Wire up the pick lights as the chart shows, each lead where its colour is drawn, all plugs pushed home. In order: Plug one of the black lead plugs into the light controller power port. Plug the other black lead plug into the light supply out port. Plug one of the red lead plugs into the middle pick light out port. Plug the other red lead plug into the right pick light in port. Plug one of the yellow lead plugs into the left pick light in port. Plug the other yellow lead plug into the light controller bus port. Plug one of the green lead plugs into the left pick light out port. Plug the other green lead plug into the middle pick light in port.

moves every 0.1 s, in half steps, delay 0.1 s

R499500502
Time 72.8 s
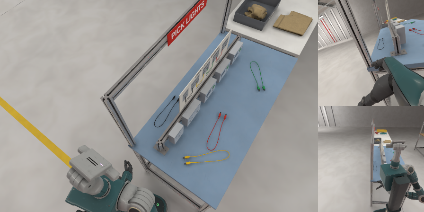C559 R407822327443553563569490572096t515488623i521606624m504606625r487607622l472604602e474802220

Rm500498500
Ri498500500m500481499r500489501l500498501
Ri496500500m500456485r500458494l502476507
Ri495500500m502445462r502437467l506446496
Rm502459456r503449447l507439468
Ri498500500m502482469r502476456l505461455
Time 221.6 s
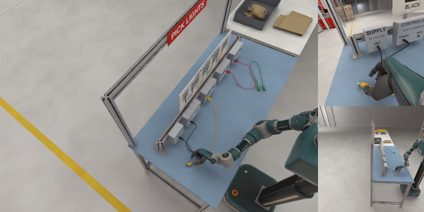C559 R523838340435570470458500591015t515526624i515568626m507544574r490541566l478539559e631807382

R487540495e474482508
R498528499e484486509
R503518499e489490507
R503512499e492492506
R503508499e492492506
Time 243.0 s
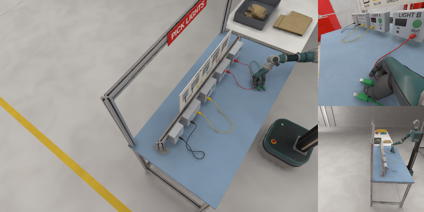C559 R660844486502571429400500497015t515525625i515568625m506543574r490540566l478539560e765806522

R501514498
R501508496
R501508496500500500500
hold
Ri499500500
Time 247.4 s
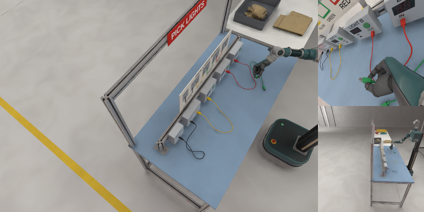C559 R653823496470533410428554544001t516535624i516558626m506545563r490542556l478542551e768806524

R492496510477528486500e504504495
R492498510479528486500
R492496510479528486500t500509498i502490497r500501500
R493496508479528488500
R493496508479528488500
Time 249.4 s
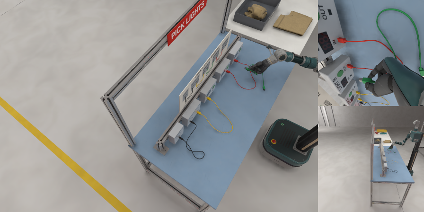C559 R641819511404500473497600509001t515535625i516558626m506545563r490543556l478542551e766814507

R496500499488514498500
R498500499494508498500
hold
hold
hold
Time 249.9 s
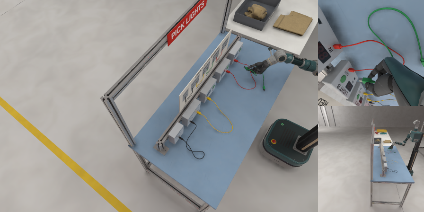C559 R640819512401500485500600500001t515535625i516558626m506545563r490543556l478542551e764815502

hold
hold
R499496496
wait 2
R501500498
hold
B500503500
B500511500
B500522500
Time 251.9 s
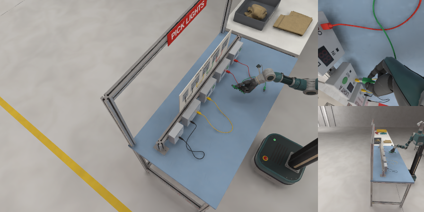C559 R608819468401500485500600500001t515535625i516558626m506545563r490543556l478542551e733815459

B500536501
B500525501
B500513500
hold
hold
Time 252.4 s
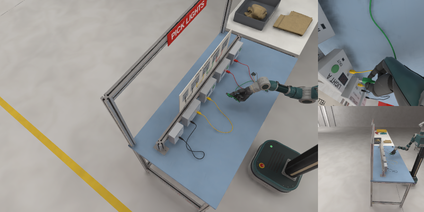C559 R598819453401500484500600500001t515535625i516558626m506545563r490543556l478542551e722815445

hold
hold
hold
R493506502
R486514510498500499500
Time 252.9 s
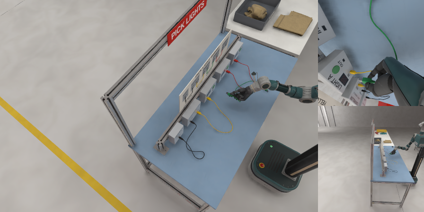C559 R598819454401500484500600500001t515535625i516558626m506545563r490543556l478542551e722815445

R476526521494500498500
R467536529492500497500
R461540533494500498500
R458542534495500496500t501512496i502487495
R458538534495500496500t501514496i502485495
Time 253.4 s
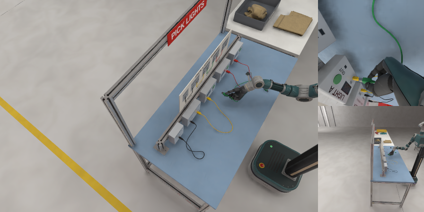C559 R590828462401501484502600495001t515535625i516558626m506545563r490543556l478542551e714811448

R461532533494500498500t501516495i503484494
R467520527496500499500t501518494i503482493
R474508519t502520493i504480492
R482500511t502521492i504479491
R490498503t502515495i502485494
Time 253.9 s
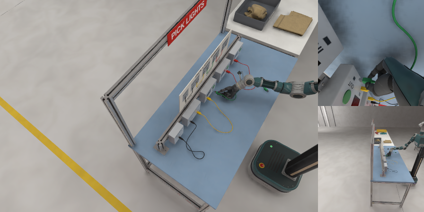C559 R580834469401502484503600492000t515536625i519558626m506545563r490543556l478542551e704805451

R496498499t502509497i497489496l500500499
Rt505509497
R501498498i500489496
Ri501490497
hold
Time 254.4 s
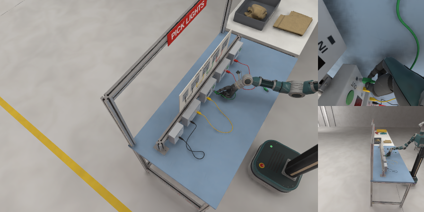C559 R580834470401502484504600492001t516535624i516558626m506545563r490543556l478542550e704805451

hold
R503500499
Rt500510497
hold
hold
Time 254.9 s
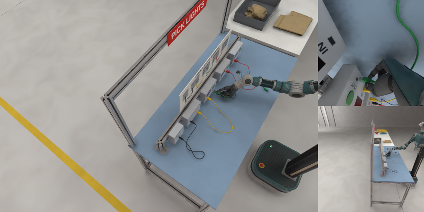C559 R580834470401502484504600492001t516535624i516559626m506545563r490543556l478542550e704805451

R500498500506498500500
R499498502511498499500e501496511
R499498504511498499500
R499498502508500501500
R497498501i502488496
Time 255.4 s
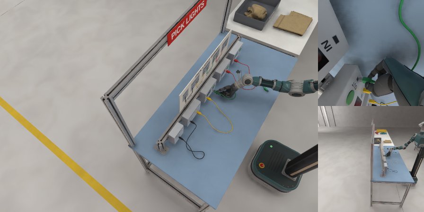C559 R579834471402503483504600498001t516535624i516559626m506545563r490543556l478542550e704805453

R496498501
R495498502
R495498502499500497500
R493496502498500495500
R492494504498500495500
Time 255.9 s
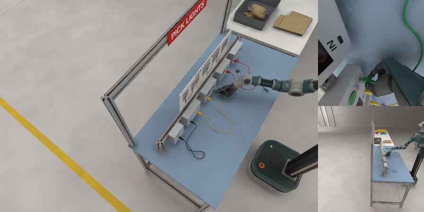C559 R578834472402505483505600498001t515535624i516558626m506545563r490543556l478542550e702803453

R492496504498500495500t501511497i502487496
R490494503497500497500t502513496i503485494
Rt503515495i503483493
R496496501498500499500t503517494i503481492
Rt503519494i503479492
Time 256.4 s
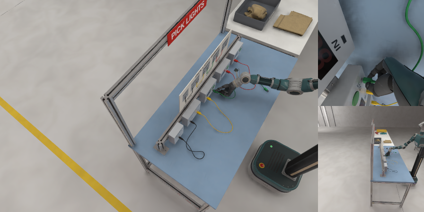C559 R577834473402507483508600496001t514536624i517558626m506545563r490543556l478542550e699801454

Rt503519493i503478491
hold
R496496501
Rt504518493i494477489
Rt504520492i493475488
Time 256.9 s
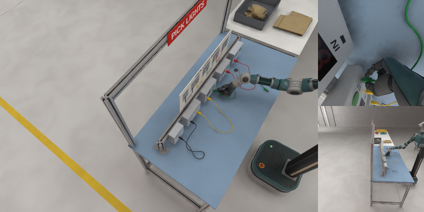C559 R577834473402508482509599495000t515537624i527557626m506545563r490543556l478542550e699801454

R496496499499504502500t507529486i498467481l501500501
R496496492495508502500t511531486i504467482
R496494492496508501500t512532485
R492492497497504497500i506468484
R489490501496500494500
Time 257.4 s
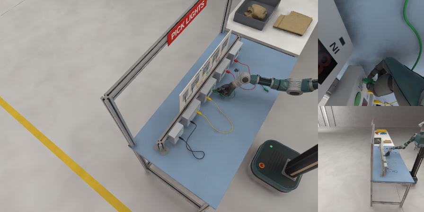C559 R577834474401507487508599492000t511536624i516557626m506545563r490543556l478542551e699801453

R489490502496500494500
R484488503496500494500
R482488504495500496500t514530486
R481486506497500497500
R478484507497502497500t508530486i506467482
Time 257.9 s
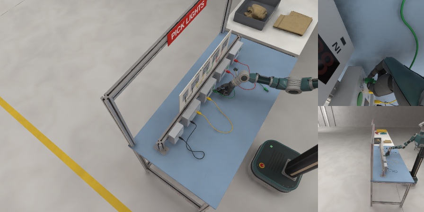C559 R576833474402513486514598488000t511538623i516559626m506545563r490543556l478542551e696798454

hold
R479486505
R482486502501500503500
R485486501
hold
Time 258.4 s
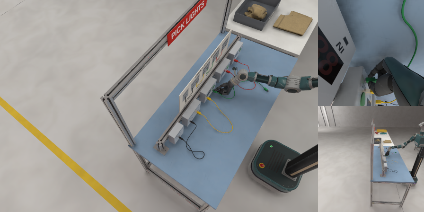C559 R575833475402516486518597486000t508541622i516561626m506545563r490543556l478542551e693796455

R486488504500496506500
R485488506499492508500
R483488505500492506500
R486486504499496502500
R484484503500500500500
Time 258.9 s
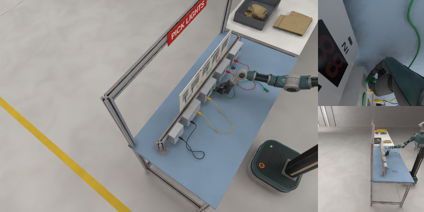C559 R574833476403514481517597485000t508541622i516561626m506545563r490543556l478542551e692793456

R482484502498502499500
R482484504
hold
hold
R491490497506500508500
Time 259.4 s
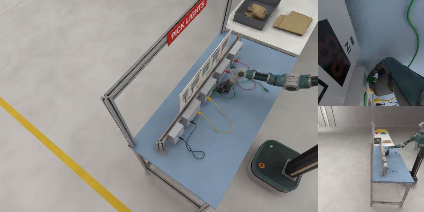C559 R574833476403516481520597484000t507543621i516562627m506545563r490543556l478542551e690792457

R498494493508500513500
R504496489510502514500
R506498487509502511500t507520492i504472488
R506498487504500508500t502507497i501490497
Rt499501499i500501500
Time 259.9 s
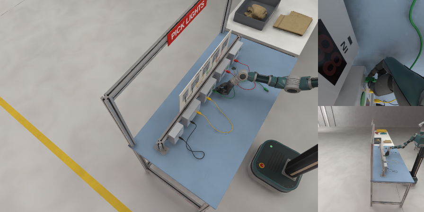C559 R575833475402510482512599489000t510541623i517561627m506545563r490543556l478542551e695797455

Rt498500499i500502500
Rt498500499i499502500
Rt499498500i500501500
Rt501493500i500503499m500500502r500499501l500499501
Rt503488501i499507498r500500503l500500503
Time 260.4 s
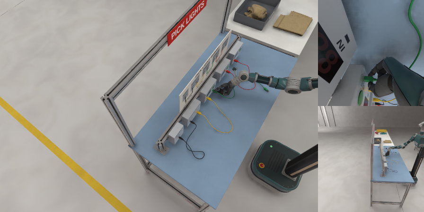C559 R575833474402509482511599489001t508539622i516565627m506545563r490543556l478542551e696798454

Rt505489502i499505499m500498507r500499504l500499503
Rt505492502i499501500m500498508r501496504l501497504
R503498497502500501500m500499507r500498505l501498505
R520498498m500501504r500500503l500500503
R537500498t501499500m500501502r500501503l500501503
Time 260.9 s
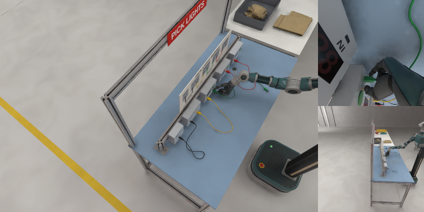C559 R576833474402508482510599490015t514526624i515569626m506543572r490540563l479539557e698799454

R552498497m500501502r500500502e548528508
R556488490e554528508
R559468482r500499501
R555448477l501499501
R544434477r500500501
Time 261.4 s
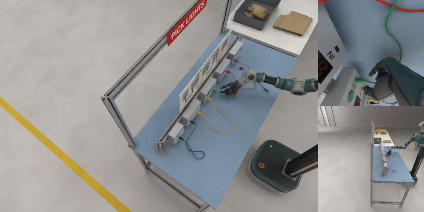C559 R590828472402509482510599490016t515525624i515569626m506544574r490540565l478540559e713807456

R532430479501496503500
R523444483507488509500
R516464484512482515500
R514486484515476518500
R515498482518472521500
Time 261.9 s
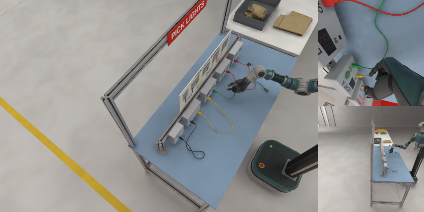C559 R597815468403504475506600495016t515525624i515569626m506544574r490540566l479539560e718809457

R517504482520472522500
R517504482520472522500
R515504480518472521500e524500515
R515506480518472521500
R517506482520472522500
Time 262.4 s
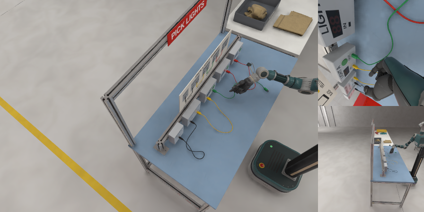C559 R601815463413493451486598511016t515525624i515569626m506544574r490540566l479539560e725810460

R517504482520472522500
R515504480518472521500
R514504479518474521500
R515504480520474522500
R515504480520472522500
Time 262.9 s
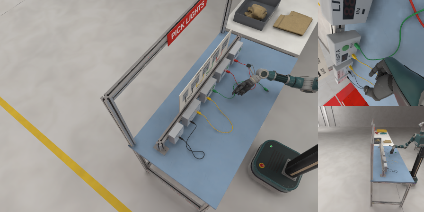C559 R606817457432487428460589522016t515525624i515569626m506544574r490540566l479539560e729810462

R515506480520472522500
R514504479520472522500
R514504479518472521500
R514502479519472519500
R514504479521472520500
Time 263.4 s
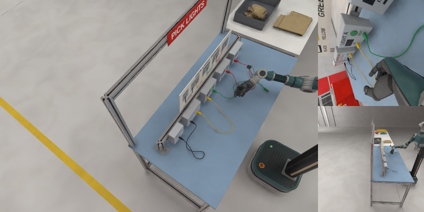C559 R611818452453490413440576524016t515525624i515569626m506544574r490540566l479539560e728809462

R514502479520472522500
R516504478518472521500
R516502478518472521500
R514502479520474522500
R514502479520474522500
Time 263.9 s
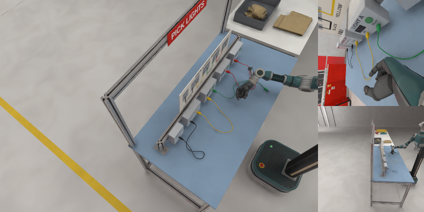C559 R616820446480501402420557517016t515525624i515569626m506544574r490540566l479539560e724808463

R514504477520472522500
R515502476518472521500
R515502476519472519500
R514504477521472520500
R514504477520472522500
